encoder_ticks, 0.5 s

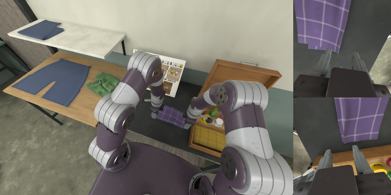R joints -15 21 41 95 -1 24 -75, 398 -103 89, -1 -1 -100, 100 1 -1, 50. L joints -13 30 26 106 1 19 -77, 398 109 86, -1 0 -100, -100 -1 1, 50. Torso joints 732. Base. Head 21 54. Camera 12 27 799, 55 21 -81, 36 -93 0
1882,2283,2513,3134,2036,2317,1194,50,1897,2385,2339,3258,2054,2263,1173,50,732,0,0,2048,2285,2658

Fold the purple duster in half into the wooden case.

1860,2322,2502,3119,2047,2301,1205,50,1924,2408,2343,3249,2041,2242,1160,50,732,0,0,2048,2285,2658
